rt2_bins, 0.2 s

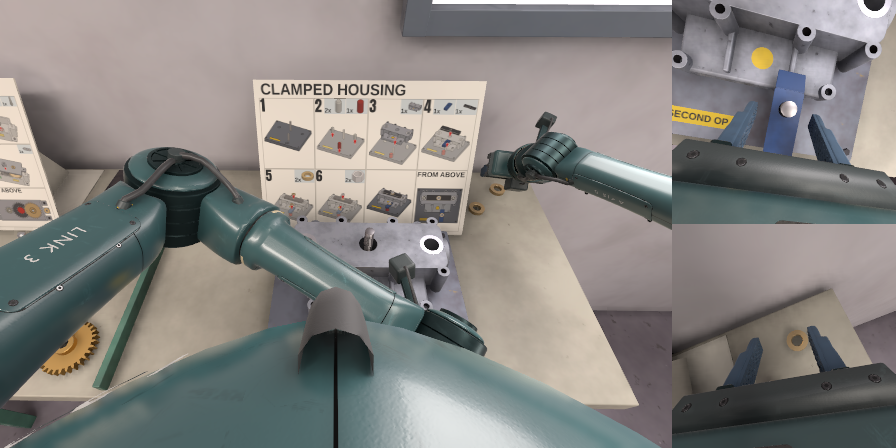R 644 -368 912, 63 -12 -77, -19 -98 0, 58. L 284 -95 932, 43 -1 -90, -3 -100 0, 66. Base. Head 0 52. Camera 104 0 1420, 62 0 -79, 0 -100 0

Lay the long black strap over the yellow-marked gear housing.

0 128 128 128 128 128 128 120 126 128 142 128 128 128 103 128 128 128 128 128
